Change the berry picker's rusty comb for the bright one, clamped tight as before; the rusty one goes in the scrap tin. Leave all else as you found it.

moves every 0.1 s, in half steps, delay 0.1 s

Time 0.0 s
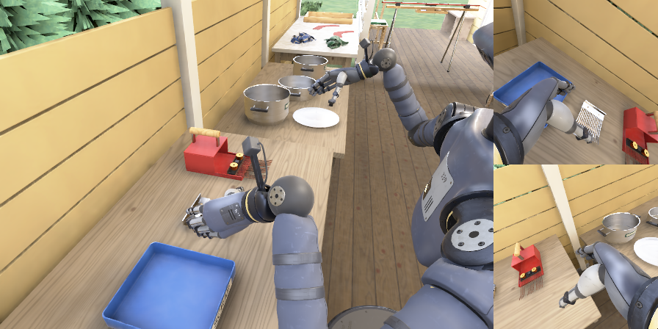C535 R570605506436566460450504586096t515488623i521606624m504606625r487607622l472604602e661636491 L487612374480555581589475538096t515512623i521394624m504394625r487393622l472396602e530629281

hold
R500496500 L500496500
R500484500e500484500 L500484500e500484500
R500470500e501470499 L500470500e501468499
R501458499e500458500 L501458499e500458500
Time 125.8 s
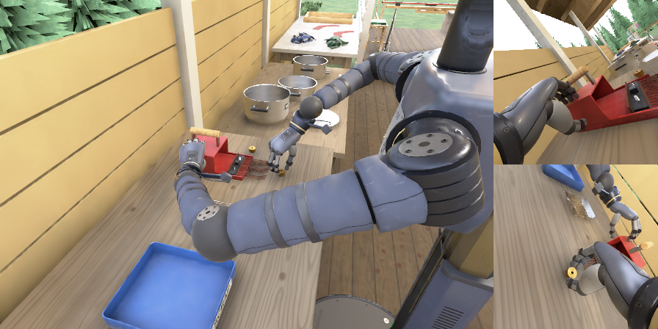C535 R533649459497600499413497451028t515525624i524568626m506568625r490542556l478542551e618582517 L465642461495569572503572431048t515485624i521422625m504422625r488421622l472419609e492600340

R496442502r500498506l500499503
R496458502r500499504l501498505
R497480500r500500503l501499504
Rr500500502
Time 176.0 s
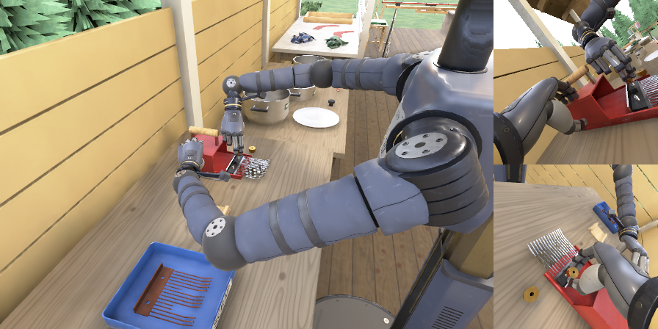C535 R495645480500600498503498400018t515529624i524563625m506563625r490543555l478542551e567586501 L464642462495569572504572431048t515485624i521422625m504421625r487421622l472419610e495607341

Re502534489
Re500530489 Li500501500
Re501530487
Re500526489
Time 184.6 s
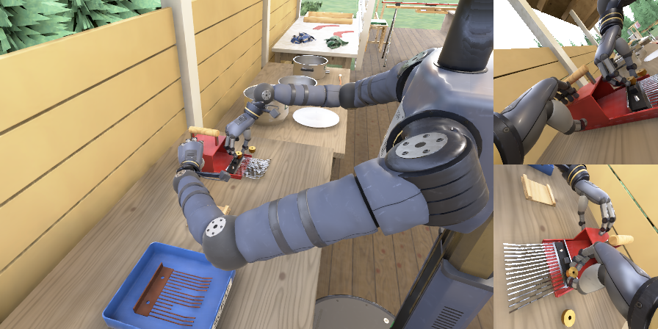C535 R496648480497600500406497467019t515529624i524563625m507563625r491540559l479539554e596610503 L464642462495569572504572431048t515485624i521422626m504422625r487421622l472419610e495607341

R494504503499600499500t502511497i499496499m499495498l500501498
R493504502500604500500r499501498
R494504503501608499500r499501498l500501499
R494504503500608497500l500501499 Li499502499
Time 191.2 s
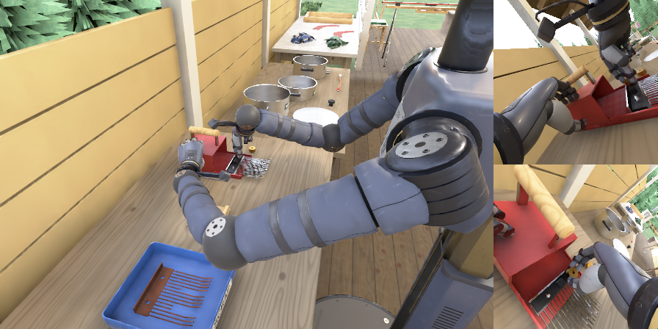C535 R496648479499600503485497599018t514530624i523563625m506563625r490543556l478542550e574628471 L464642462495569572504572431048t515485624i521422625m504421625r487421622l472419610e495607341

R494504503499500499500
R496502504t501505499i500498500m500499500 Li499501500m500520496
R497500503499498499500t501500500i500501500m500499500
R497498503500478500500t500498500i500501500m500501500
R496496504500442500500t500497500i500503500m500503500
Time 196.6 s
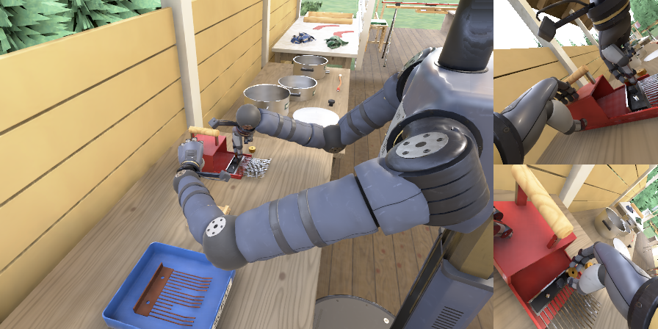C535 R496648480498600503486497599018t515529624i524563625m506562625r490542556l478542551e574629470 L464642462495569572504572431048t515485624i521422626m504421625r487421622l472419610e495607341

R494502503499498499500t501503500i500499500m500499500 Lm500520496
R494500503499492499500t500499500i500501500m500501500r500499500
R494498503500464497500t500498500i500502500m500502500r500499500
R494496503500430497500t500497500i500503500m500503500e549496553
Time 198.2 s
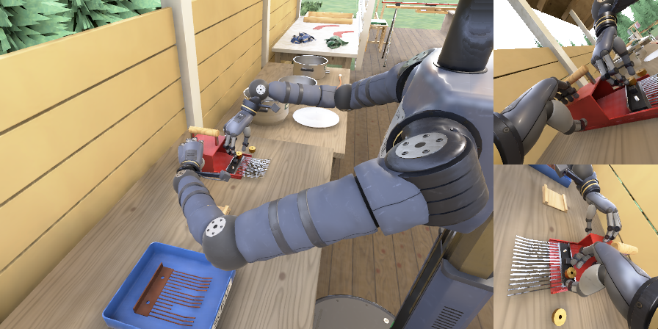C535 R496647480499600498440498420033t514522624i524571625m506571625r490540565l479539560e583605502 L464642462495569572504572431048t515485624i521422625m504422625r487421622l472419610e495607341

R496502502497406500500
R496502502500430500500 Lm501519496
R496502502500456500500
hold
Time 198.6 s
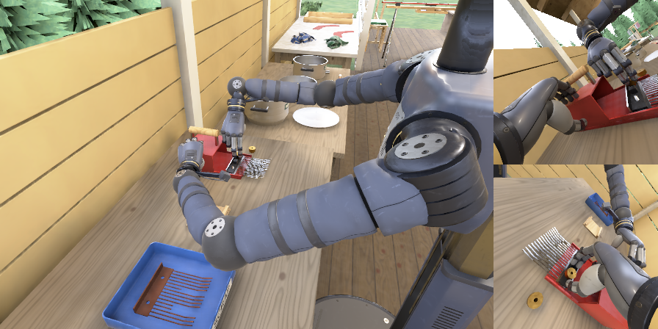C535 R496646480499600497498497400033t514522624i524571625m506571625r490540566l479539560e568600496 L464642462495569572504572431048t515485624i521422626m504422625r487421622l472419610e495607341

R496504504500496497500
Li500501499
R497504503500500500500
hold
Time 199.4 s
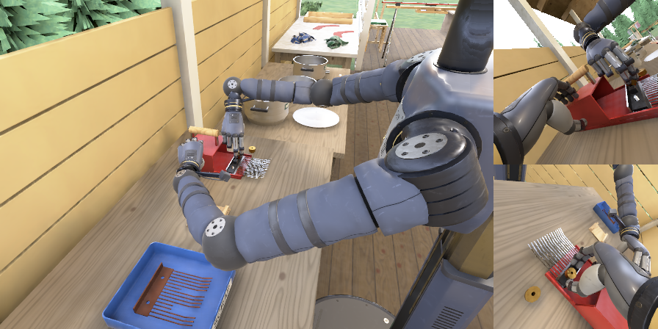C535 R496647480500600498502498400028t515525625i524568625m506569625r490540566l479539560e568600495 L464642462495569572504572431048t515485624i521422625m504422625r487421622l472419610e495607341

R496506504500504500500t500504500i500496500m500495500 Li500501500
R497504503499506499500t500504499i500498499m500498499
R496504502499506499500t500508498i499497499m500497499r500500497l500501498
R496504502500504500500t501511497i499496499m500496498l501500497
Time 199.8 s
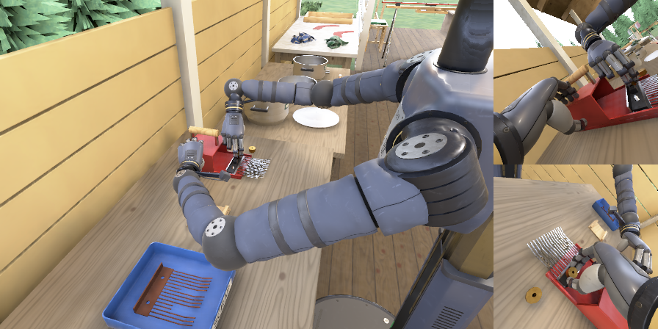C535 R496648480500600497498497400020t515529624i524564625m506565625r490540566l479539560e569601495 L464642462495569572504572431048t515485624i521422625m504422625r487421622l472419610e495607341

R496502502500510500500r500500497l501500497
R496502502500538500500t501510497i500495499m500495498r500500497l501500497
R496504502500570500500t501510497r500500497
R497504503500592500500t501511497r500500497l500500498e589522533 Li499501500
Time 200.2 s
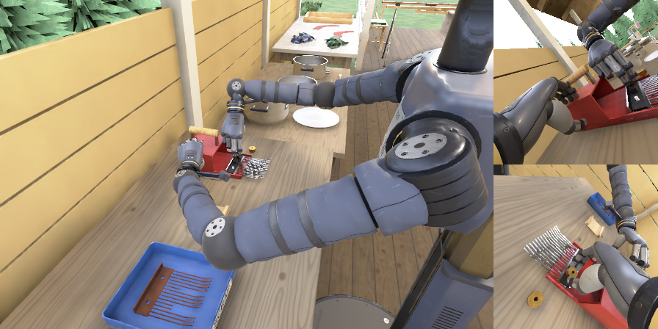C535 R496648480499600498477498403019t515530624i524563625m507564625r490540562l479539556e577604499 L464642462495569572504572431048t515485624i521422625m504422625r487421622l472419610e495607341

R497504503499602499500i499496499r500500497l500500498
R497504500499604499500e581524515 Li499501501
R497504500499602501500r500501498l500501498e563554485
R496504502499602501500e542574457
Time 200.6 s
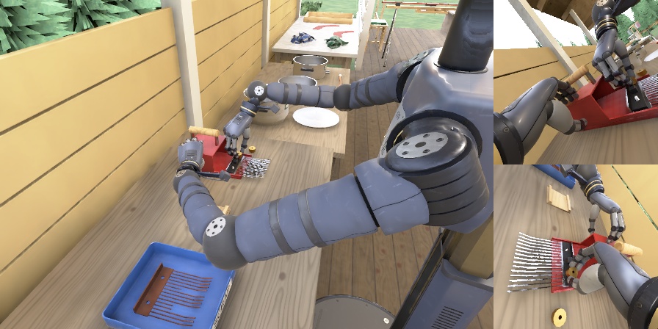C535 R496648480498600499416498446018t515530624i524563625m507564625r490540559l479539553e595611501 L464642462495569572504572431048t515485624i520422626m504422625r487421622l472419610e495607341

R496504502499602499500e518566451 Li500501500
R493504502499604499500r499501499l500501499
R493504502501608499500 Li501501499
R494504503501608499500
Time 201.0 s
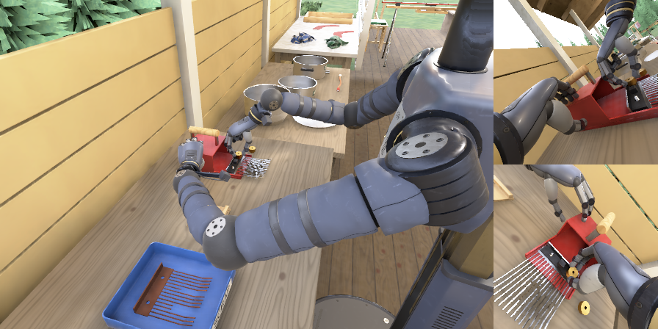C535 R496648480497600500402497520018t514530624i524563625m507564625r490541557l479541552e595624491 L464642462495569572504572431048t515485624i520422626m504422625r487421622l472419610e495607341

R494504503501608499500t503511497r500501499l500501499
R494504503500608497500
R494504503500608497500
R494504503500588497500e426500442
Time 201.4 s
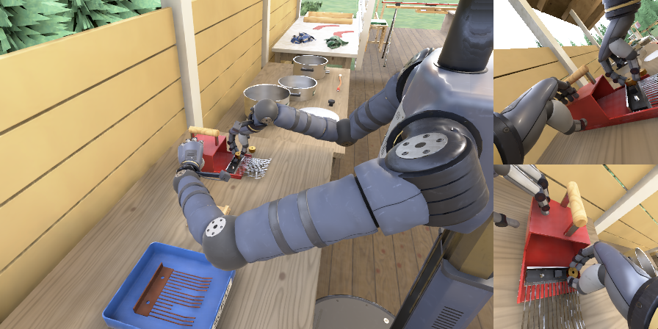C535 R496648480497600501447497585018t515530624i524563625m507564624r490542556l478542551e581630474 L464642462495569572504572431048t515485624i521422625m504421625r487421622l472419610e495607341

R494504503501562496500e445488468
R496504502501536496500 Lm500519495
hold
hold
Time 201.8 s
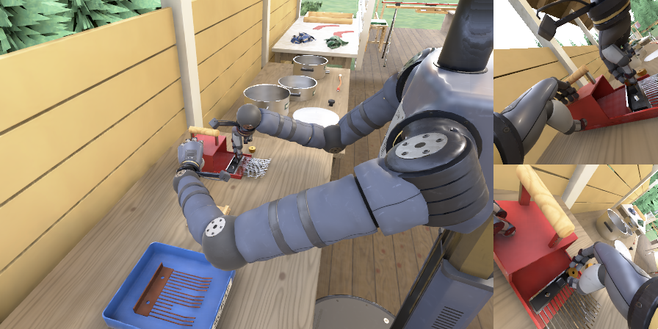C535 R496648480498600503485497599018t515530624i524562625m507564624r490542556l478542551e574629469 L464642462495569572504572431048t515485624i521422625m504422625r487421622l472419610e495607341

hold
R496502504t502510498i499497499m499497499
R496500504499490499500t501504499i500499500m500499500
R496496504500460500500t500499500i500501500m500501500
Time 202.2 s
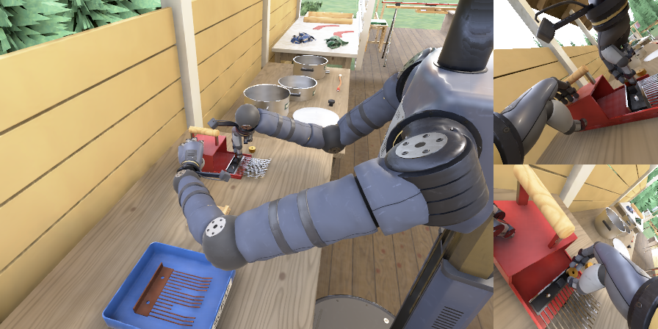C535 R496648480499600503484497599019t515530624i524563625m506564625r490542556l478542551e574629470 L464642462495569572504572431048t515485624i521422625m503421625r487421622l472419610e495607341

R496494504500428500500t500498500i500502500m501502500 Lm501519496
R499498504499406499500t499497500i500504500m500504500e569490569 Li499502501
R500500503499396499500t499496500i500505500m500505500
R499504501499390499500t500496500i500505500m500504500r500500503l500499503
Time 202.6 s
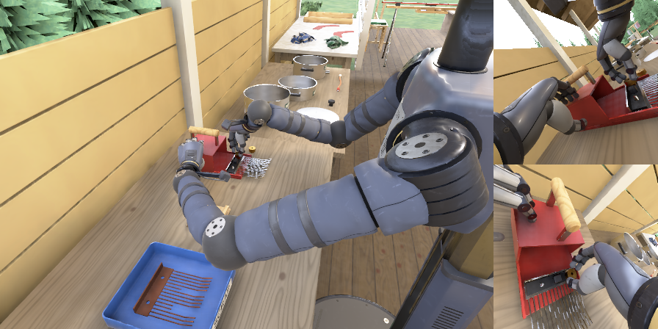C535 R496647480498600502434497575024t515527624i524565625m507567625r490542556l478542551e588627484 L464642462495569572504572431048t515485624i521422626m504421625r487421622l472419610e495607341

R497504500500390500500t500497500i500504500m500503500r500499504
R497502503499392501500r500497505l501498506
R497502503497394500500t500499500r500499505l500499503 Li500502499
R497502503497396500500i500501500r500500504l500500503
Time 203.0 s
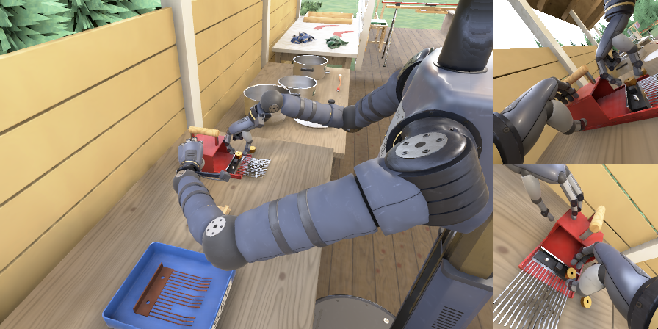C535 R496647480498600501400498503032t515523624i524570625m506570625r490540561l478540556e596618497 L464642462495569572504572431048t515485624i521422626m504421625r487421622l472419610e495607341

R496504502497398500500r500501503l500500502e479440540
R494504503497400500500r500500502e459436533
R496502507497398500500r500500502
R494502503497394500500l501500501 Li501502500
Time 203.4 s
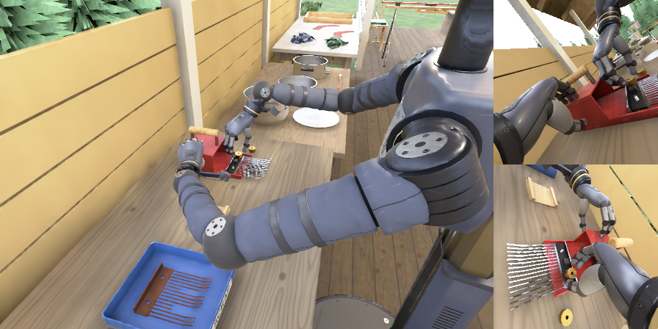C535 R496647480499600499426498432032t515523624i524571625m507570625r490541565l478540558e588607502 L464642462495569572504572431048t515485624i521422625m504421625r487421622l472419610e495606341

R493502502499392499500r500500501
R493502502500408500500
R496502502500432500500l500499501
R497502503499460499500 Lm501520496
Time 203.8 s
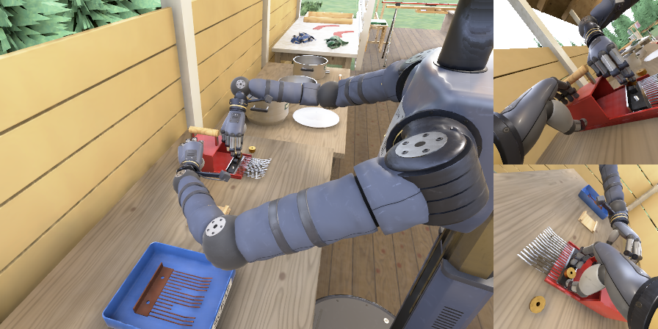C535 R495647480500600498490498401033t515523624i524571625m507570625r490541566l479540559e570601496 L464642462495569572504572431048t515485624i522422625m504421625r487421622l472419610e495607341

R497502503499484499500
hold
Li499502500
Rt500501500
R497508503t500505500i500496500m500496500
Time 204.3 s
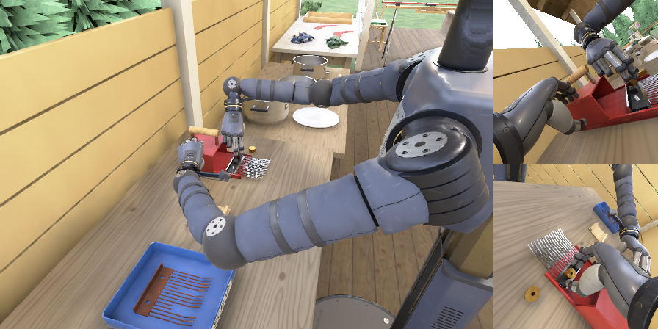C535 R496646480500600497502497400033t515523624i524571625m507570625r490540566l479539560e567600495 L464642462495569572504572431048t515485624i521422625m505421625r487421622l472419610e495607341

R497514503500502500500
R497514503500504500500t500504500
R497508503500506500500t500504500i500496500m500496500
R494504503500506500500
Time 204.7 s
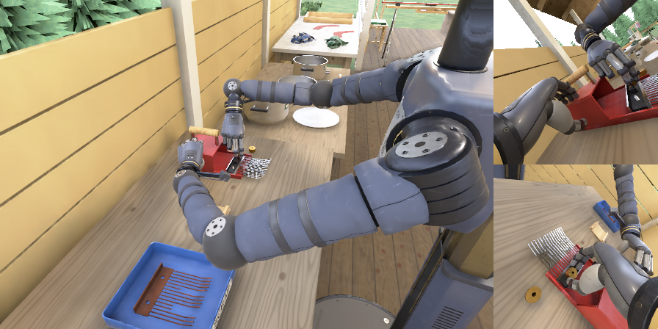C535 R496648480500600497500497400024t515528624i524567625m506566625r490540566l479539560e568601495 L464642462495569572504572431048t515485624i521422625m505421625r487421622l472419610e495607341

R494502503500504500500t500499500i500496500m500497500 Li500502499
R497504503500504500500t500503499i500501500m499500500 Lm500520496
R497504503500506500500t500508498i499499499m500499499r500500498l500501498
R497504503499526499500t501512497i499498499m500497499r500500497l501500497
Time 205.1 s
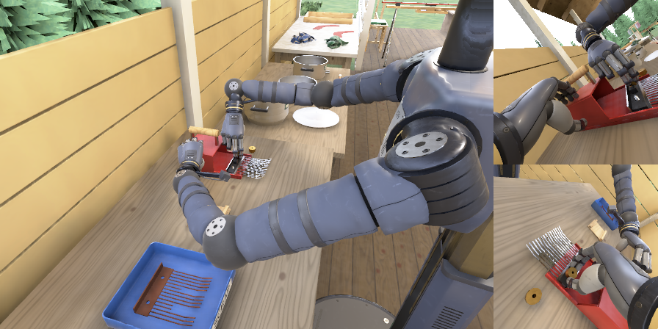C535 R496648480500600498497498400021t515529624i524565625m506565625r490540566l479539560e569601495 L464642462495569572504572431048t515485624i521422625m504421625r487421622l472419610e495607341

R497504503499558499500t501510497i499496499m500496498l501501497 Li500501500
R497504503500584500500t502510497r500500497l501501497e585524535
R497502500500600500500t502509498i500495499m500496499r500500497 Li500501501
R497504500500604500500l500500498
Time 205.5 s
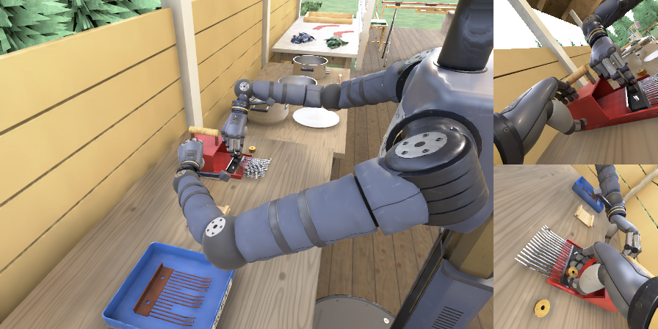C535 R496648480499600499450498413018t514531624i523565625m506564624r490540562l479540556e585606502 L464642462495569572504572431048t515485624i521422625m504421625r487421622l472419610e495607341

R496504499499602499500i499495499r500500497l500500498e569542496
R496504499497602500500l500500498e548572463
R494504500500602500500e529574451 Li500501500
R496504502500604500500t503510497r500501497l500501498
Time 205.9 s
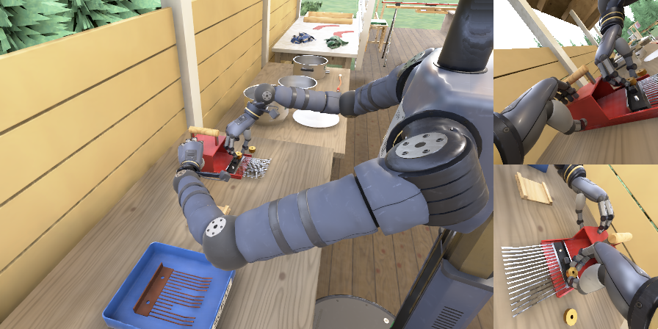C535 R496648480498600499404497474018t514530624i523564625m506563625r490540559l479540553e597618497 L464642462495569572504572431048t515485624i521422626m504422625r487421622l472419610e495607341

R496504502500606500500
R494504503501608499500
R493504502500608497500
R493504502500608497500t503510498r499501499l500501499
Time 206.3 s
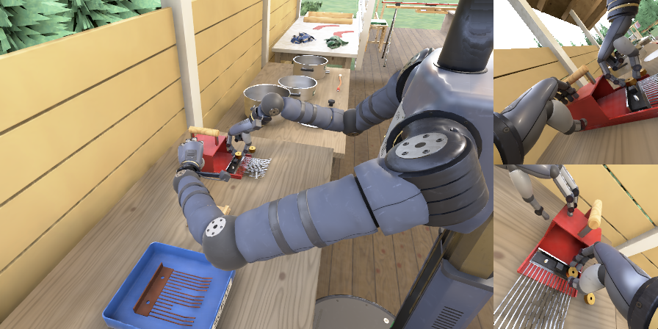C535 R496648480497600501414497550018t514530624i523564625m506563625r490541557l478541552e591628484 L464642462495569572504572431048t515485624i521422626m504421625r487421622l472419610e495607341

R494504503501608499500
R494504503501598499500
R494504503501574496500e436492454
R494504503501546496500
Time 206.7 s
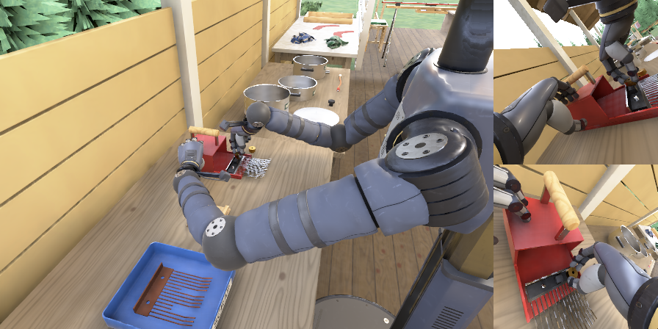C535 R496648480497600502471497596018t514530624i523564625m506563625r490542556l478542551e576630470 L464642462495569572504572431048t515485624i521422626m504421625r487421622l472419610e495607341

R496504502500522497500
Li501501499
hold
Rt504507498i500498499m500498499r500501500
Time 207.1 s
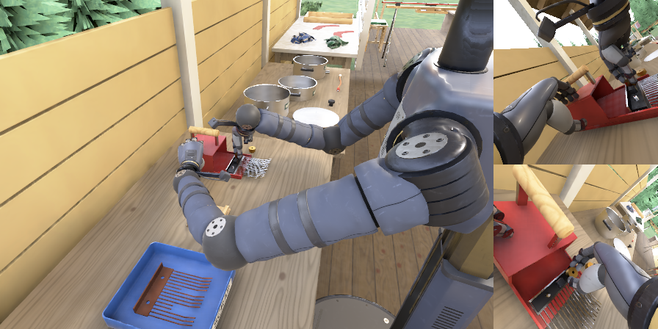C535 R496648479498600502485497599018t514530624i523564625m506563625r490542556l478542551e574630469 L464642462495569572504572431048t515485624i521422625m504421625r487421622l472419610e495607341

Rt502504499m500499499
R496502504500498497500t500501500i500499500m500499500r500499500
R496498504500480497500t500499500i500501500m500501500r500499500
R496496504500446500500t500498500i500503500m500503500e540498542
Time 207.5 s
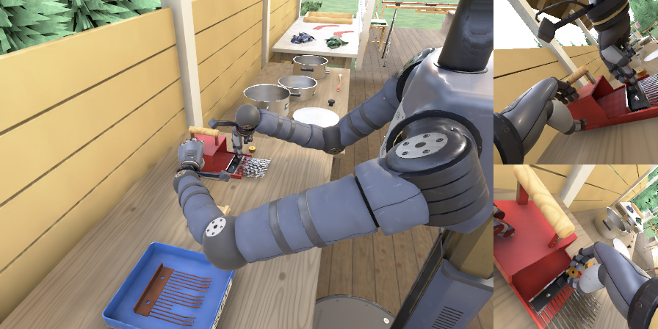C535 R496648480499600503483497598020t514529624i524565625m506564625r490542556l478542551e575629470 L464642462495569572504572431048t515485624i522422625m504421625r487421622l472419610e495607341

R497498503500418500500t500497500i500504500m500504500 Li499500501
R499500504499402499500t500494500i500505500m500505500r500500502l500499501 Lm501521495
R497500503499394499500m500504500l500499503
R497500503497390500500t501497500r500499506l501497504e568464577
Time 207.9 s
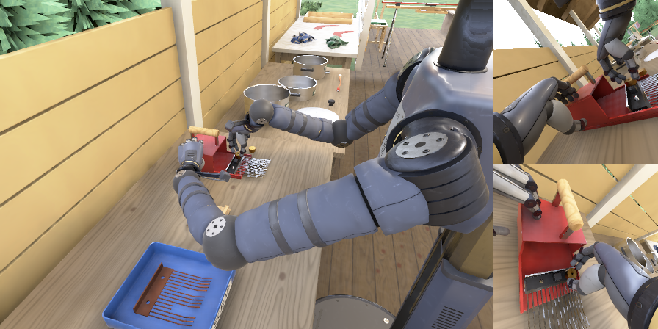C535 R496647480499600502428497569029t514525624i524569625m506569625r490541557l478542551e589627484 L464642462494569572504572431048t515485624i521421626m504421625r487421622l472419610e495607341

R497504503497390500500t501499500r500499504l501498505 Li500501500
R499504504497394500500m500501501l500499502
R497502503497396500500r500500502l500500502
R494502503499398501500r500500502l500500502
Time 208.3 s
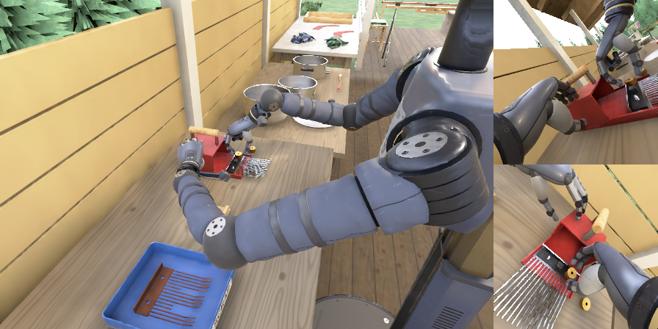C535 R496647480499600500400499494033t515523624i524570625m506571625r490540562l478539556e596617497 L464642462494569572504572431048t515485624i521421626m504422625r487421622l472419610e495607341

R494502503499400501500r500500502e472440539
R496502504497400500500r500500502l501500502e452440529 Li500502500
R496500510497398500500r500500502
R496502504497394500500r500500502l501500502
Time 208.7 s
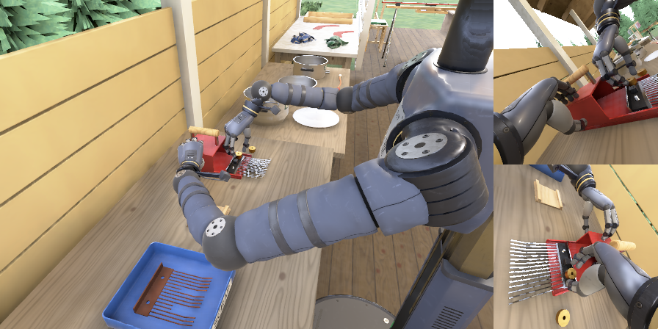C535 R496647480499600499432498427033t515523624i524570625m506571626r490540564l479539558e586606502 L464642462494569572504572431048t515485624i521422626m504422625r487421622l472419610e495607341

R494502500499396499500 Li500501499
R493502502499416499500 Lm500520495
R494502503499442499500
R497502503500470500500
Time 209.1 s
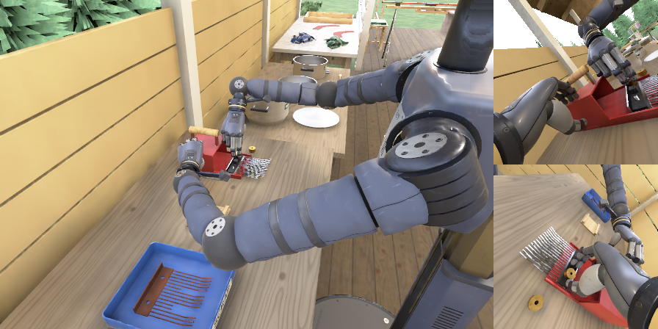C535 R496647480500600497494497400033t515523624i524570625m506571626r490540566l479539560e569601495 L464642462495569572504572431048t515485624i521422625m504422625r487421622l472419610e495607341

R497502503501490499500
hold
hold
R497512503500502500500t500504500i500498501m500495500 Li500501501
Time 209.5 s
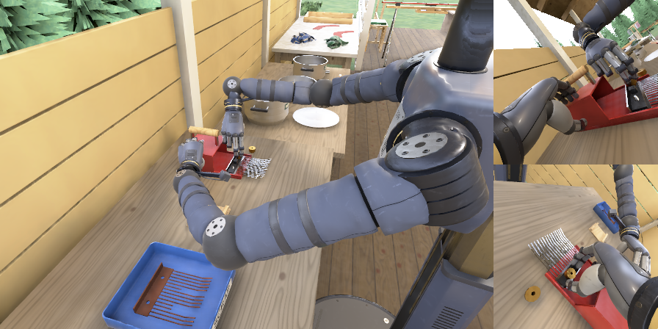C535 R496646480500600498503498400033t515523624i524570625m506571626r490540566l479539560e567600495 L464642462495569572504572431048t515485624i521422625m504422625r487421622l472419610e495607341

R497516503500504500500t500505500i500497501m500494500
R497512503500506500500t500505500i500496500m500494499
Rt500505500i500494500m500495500
R497504503500504500500t500502499i500497499m500498499
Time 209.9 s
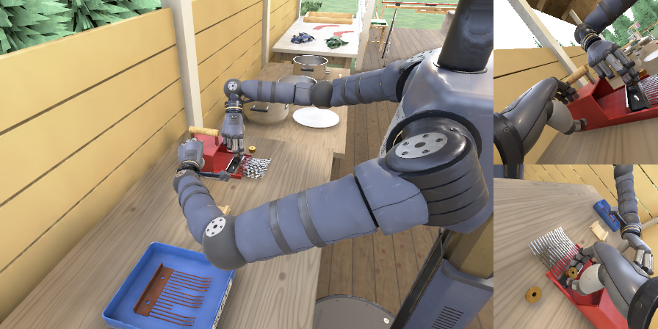C535 R496648480500600498500498400023t515527624i524567626m506565625r490540566l479539560e568601495 L464642462495569572504572431048t515485624i521422626m504422625r487421622l472419610e495607341

R494504503500506500500t501506498i500497499m500497499r500500498l500500498
Rr500500497
R497504503499510499500t501504499m500498499l500500497 Lm501520496
R497504503499540499500t500504499r500500497
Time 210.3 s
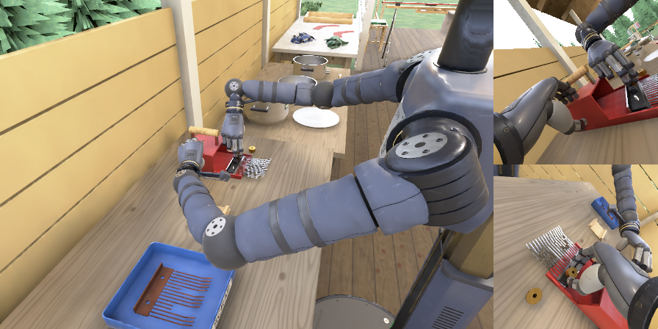C535 R496648480500600498496498400020t515529624i524564625m507564625r490540564l479539558e570602496 L464642462495569572504572431048t515485624i521422626m504422625r487421622l472419610e495607341

R497504503500570500500t501506499i499498500m500497499r500500497l501501498
R499504501500592500500l501501498e592526533 Li500501499
R499504501500602500500t502508499i499497500m499496499r500500497l501501498
R497504500499602501500t502508498i500496499l500500498e581526515
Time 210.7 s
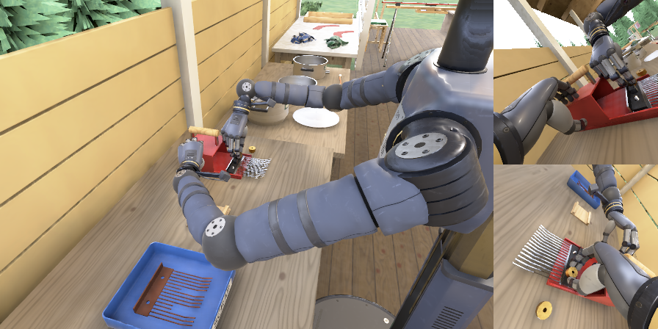C535 R496648480499600499443498418020t514529624i523564625m507564625r490540561l479540555e587607502 L464642462495569572504572431048t515485624i521422625m504422625r487421622l472419610e495607341

R497504500499598501500t502509498m500495498r500501497l500500498e563542490
R497504500500598500500t502511497i499494498m500494498l500500498
R496504502500598500500r500501498l500501498e525540476
R494504500500600500500
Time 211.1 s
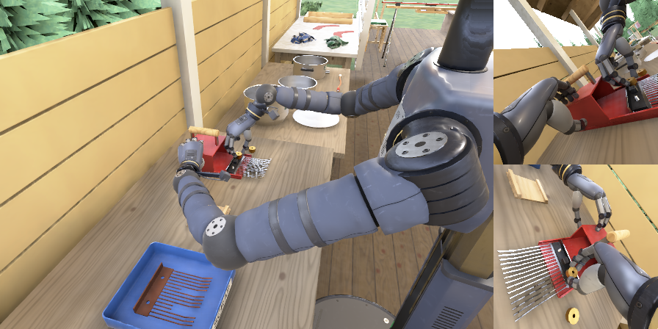C535 R496648480498600500402498479019t514530624i524564625m506563625r490541558l479540553e597615499 L464642462495569572504572431048t515485624i521422625m504421625r487421622l472419610e495607341

R494504500500604500500
R494504500500606500500r499501499l500501499
R493504502501608499500 Li500500501m501520495
R494504503501608499500
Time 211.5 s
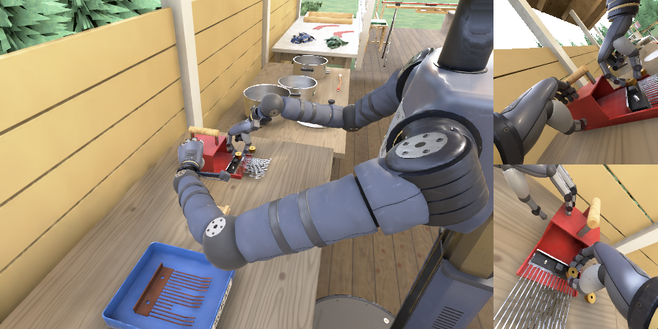C535 R496648480497600501416497554018t514530624i523563625m506563625r490542556l478542551e590625487 L464642462494569572504572431048t515485624i521422625m504422625r487421622l472419610e495607341

R494504503501608499500
R494504503500594497500
R494504503501570496500e440496453 Li500501500
R496504502501540496500
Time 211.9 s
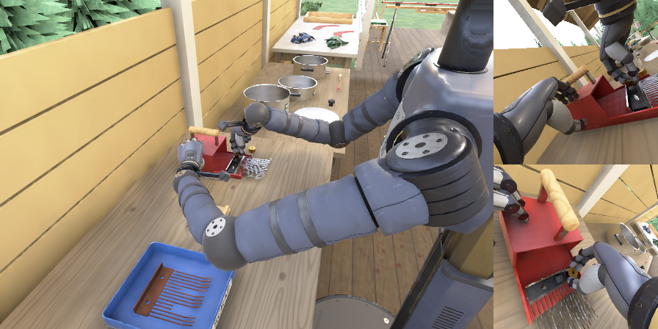C535 R496648480498600502473498596018t514529624i523563625m506562625r490542556l478542551e576628473 L464642462495569572504572431048t515485624i521421626m504421625r487421622l472419610e495607341

R496502502501516499500
hold
Rt502508499i500497500m500497499r500501500 Li500502499m500520495
Rt502507499
